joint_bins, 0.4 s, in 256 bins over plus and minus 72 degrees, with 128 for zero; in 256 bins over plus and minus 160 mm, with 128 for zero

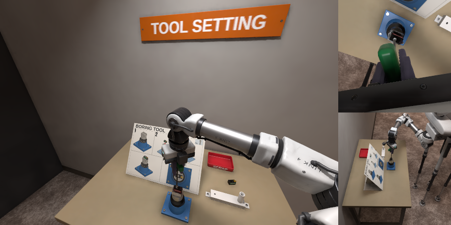R joints 67 110 -74 121 -65 92 35, 623 -9 231, 0 0 -100, 38 -92 0, 17. Torso joints 664. Base. Camera 262 5 640, 91 5 -41, 5 -100 0

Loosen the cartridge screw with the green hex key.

128 128 128 128 128 128 203 0 128 128 128 128
